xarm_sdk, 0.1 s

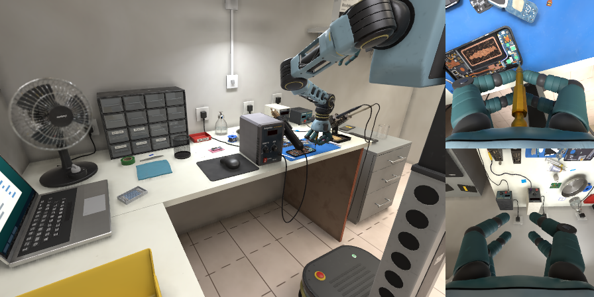R 475 -218 1172, 57 0 -82, 0 100 0, 30, tips 18 -23 131, 19 23 131, -19 23 131, -19 -23 131. L 381 -26 789, 0 0 -100, -32 -95 0, 4, tips 19 10 109, 19 -11 109, -19 -6 107, -19 6 107. Base. Camera -335 847 1214, 83 -41 -39, -45 -89 -2
right.set_servo_cartesian([475.1, -217.8, 1171.7, 179.8, 34.6, 179.9])
right.set_gripper_position(227)
right.move_thumb(18.2, -23.2, 131.0)
right.move_index(18.6, 22.8, 130.9)
right.move_middle(-18.6, 23.0, 131.3)
right.move_ring(-18.6, -23.0, 131.1)
left.set_servo_cartesian([381.0, -25.9, 788.8, 179.7, 0.0, -18.7])
left.set_gripper_position(32)
left.move_thumb(18.5, 9.8, 108.7)
left.move_index(18.6, -10.7, 108.7)
left.move_middle(-18.6, -5.9, 107.3)
left.move_ring(-18.6, 5.5, 107.3)
base.move(0.0, 0.0, 0.0)

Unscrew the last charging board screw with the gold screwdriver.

right.set_servo_cartesian([475.5, -217.8, 1171.6, 179.8, 34.6, 180.0])
right.set_gripper_position(228)
right.move_index(18.6, 22.9, 130.8)
right.move_middle(-18.6, 23.9, 131.3)
right.move_ring(-18.6, -23.5, 131.2)
left.set_servo_cartesian([381.5, -39.2, 787.2, 179.8, 0.0, 19.3])
left.set_gripper_position(0)
left.move_thumb(18.5, 5.1, 105.1)
left.move_index(18.6, -2.8, 103.0)
left.move_middle(-18.6, -1.2, 103.6)
left.move_ring(-18.6, 0.8, 103.6)
